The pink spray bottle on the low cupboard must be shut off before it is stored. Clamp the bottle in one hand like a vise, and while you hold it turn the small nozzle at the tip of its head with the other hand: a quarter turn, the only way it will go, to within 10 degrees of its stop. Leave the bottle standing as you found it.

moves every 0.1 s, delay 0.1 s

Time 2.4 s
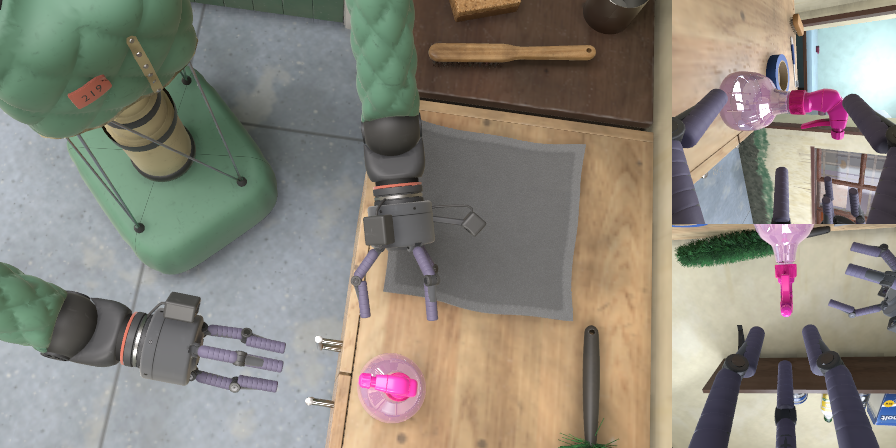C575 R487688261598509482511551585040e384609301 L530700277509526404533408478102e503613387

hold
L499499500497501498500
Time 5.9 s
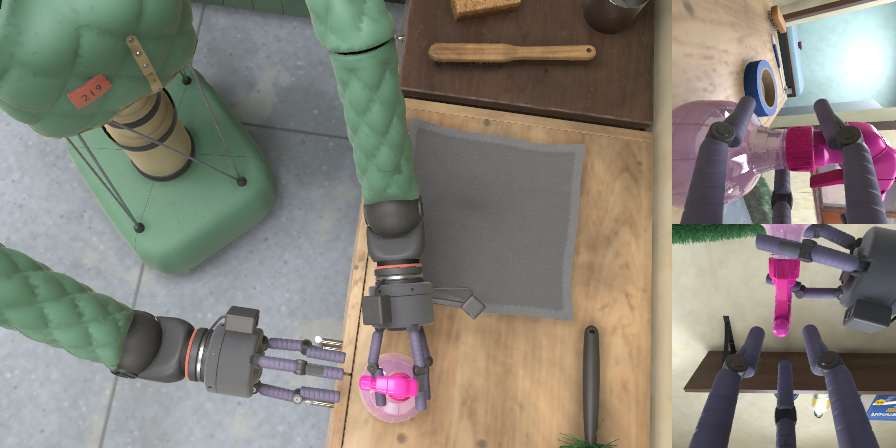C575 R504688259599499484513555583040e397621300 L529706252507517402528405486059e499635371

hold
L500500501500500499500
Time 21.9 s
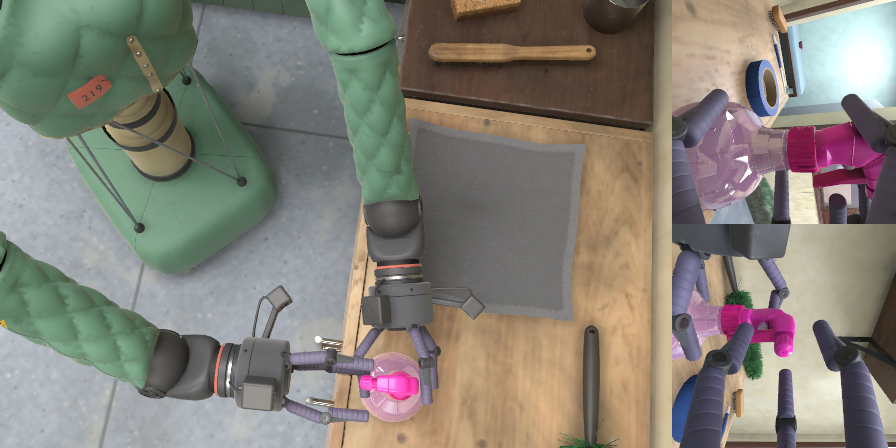C575 R513688256599499490505417556060e402626300 L529706252507517402527405485102e499635371

R476499503500500500535 L504493516
R460498504 L503490532
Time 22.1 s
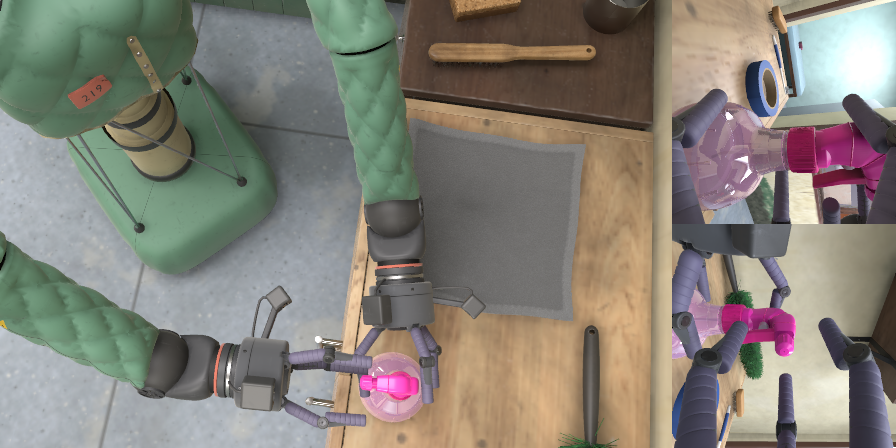C575 R512688256599499490505417556070e401626300 L529706253507517402527405485102e499634371

R448497505 L500487548
R440498506 L498484560e515464535
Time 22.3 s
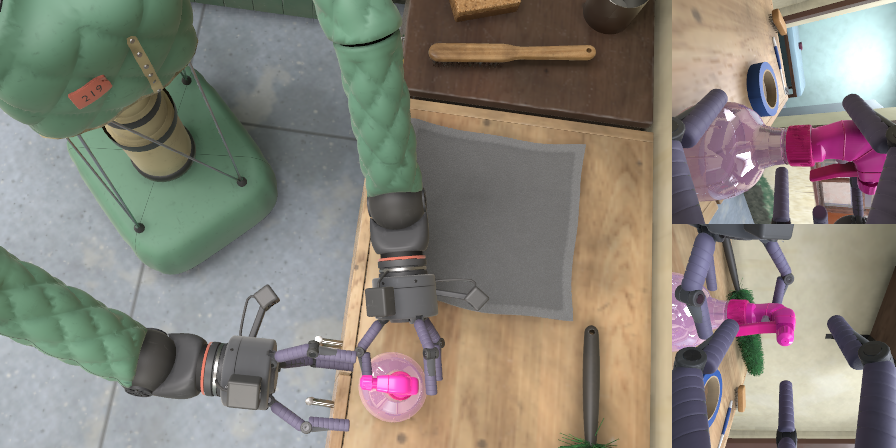C575 R507688257599499490505417556092e398624299 L530705256507517402527405485102e501632374

R440498507 L496482565e516462537
R448499506 L495481561e512463537
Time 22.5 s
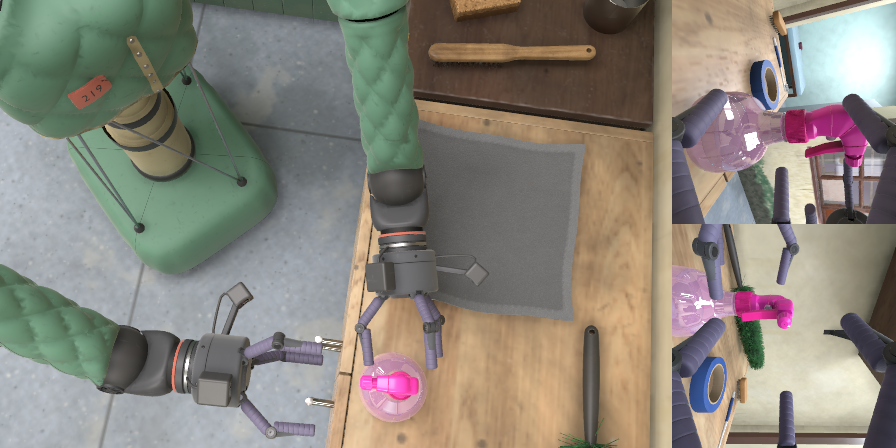C575 R498688258599499489505417556102e392621297 L530703265507517402527405485102e503626379

R460499505 L495482550
R476499503 L497487533
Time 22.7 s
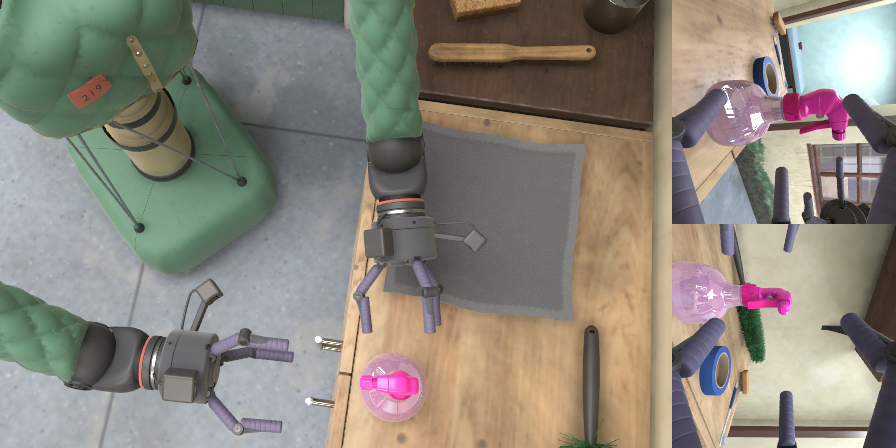C575 R489688259599499489505417556102e386618297 L530700275507517402527405485102e505620385

hold
hold
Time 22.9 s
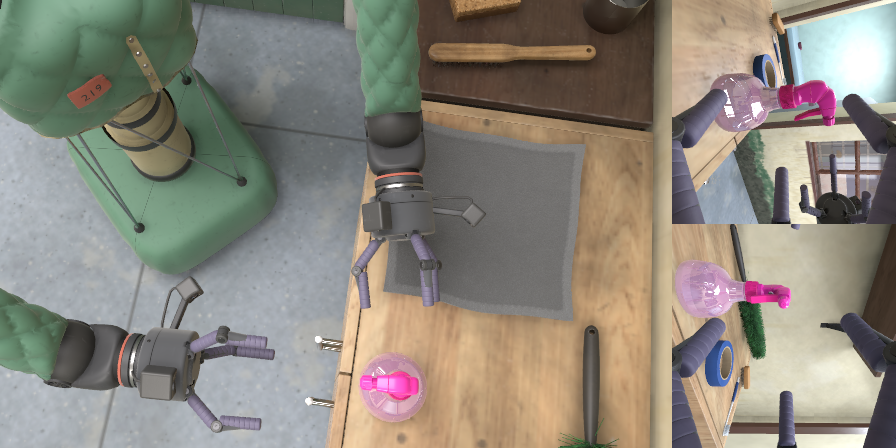C575 R484688259599499489505417556102e383617296 L529698282507517402527405485102e506616389

hold
hold
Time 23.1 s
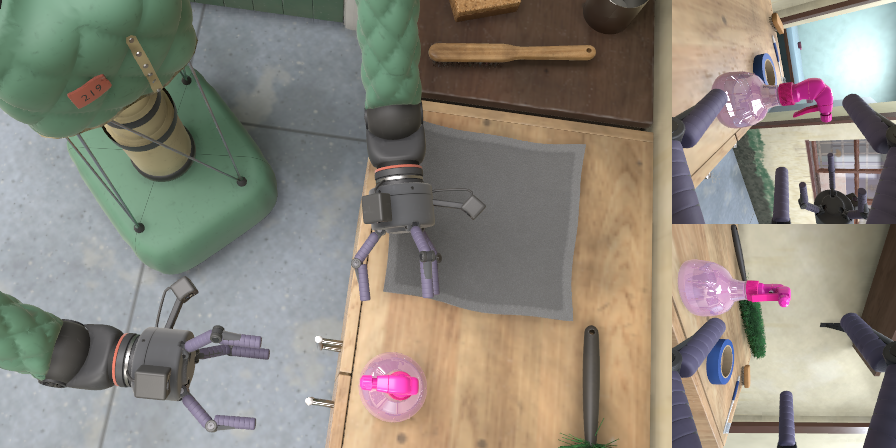C575 R483688260599499490505417556102e383617296 L529698283507517402527405485102e506615390

hold
R499498501
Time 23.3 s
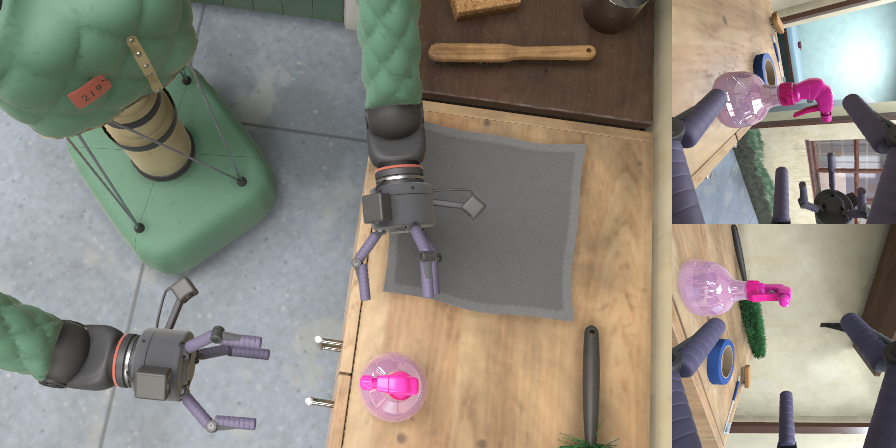C575 R483688259599499490505417556102e382617296 L529698283507517402527405485102e506615390

hold
hold
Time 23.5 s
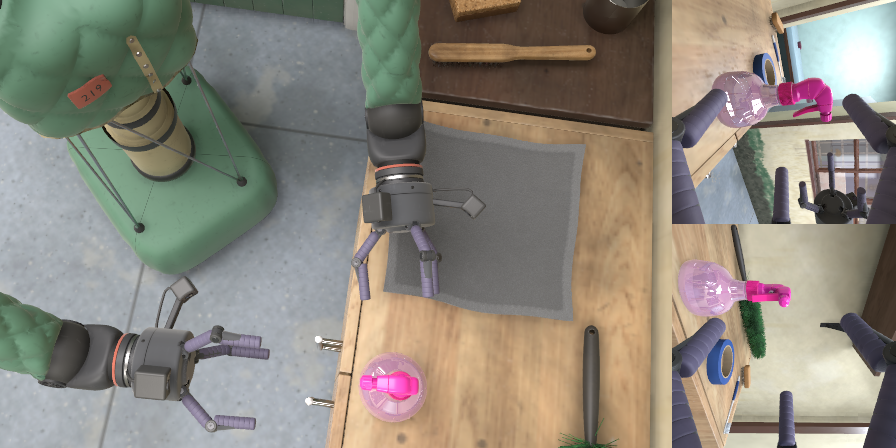C575 R483688260599499490505417556102e382617296 L529697283507517402527405485102e506615390

hold
hold
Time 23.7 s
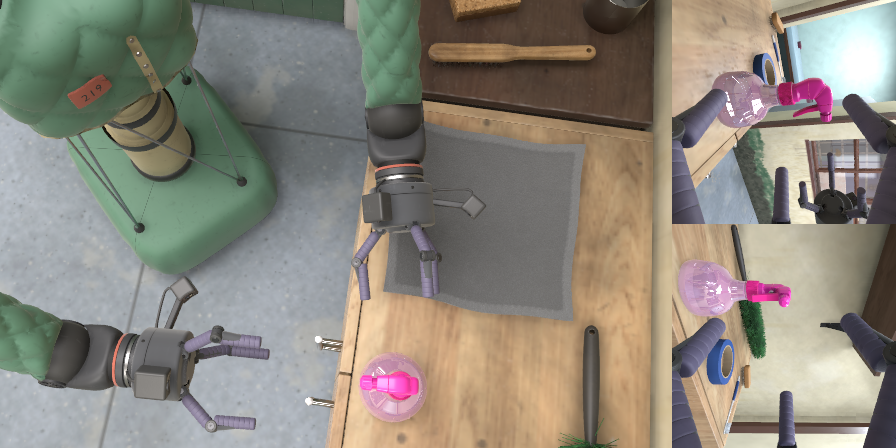C575 R483688260599499490505417556102e382617296 L529697283507517402527405485102e506615390

hold
hold
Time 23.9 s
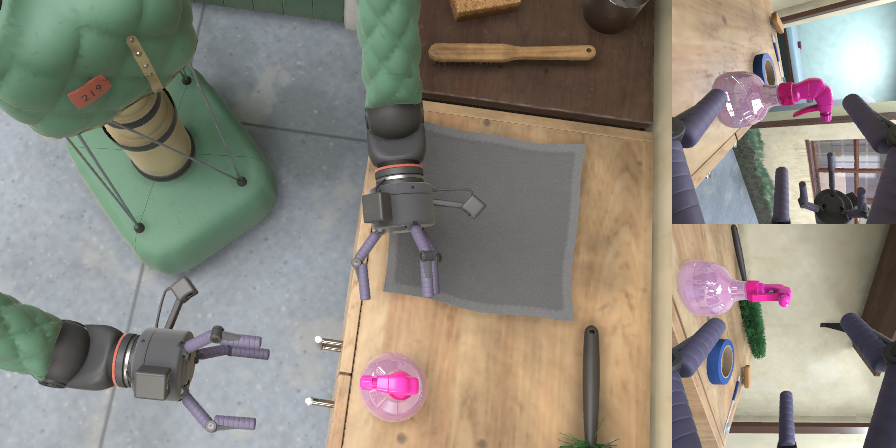C575 R483688259599499490505417556102e382617296 L529697283507517402527405485102e506615390

done
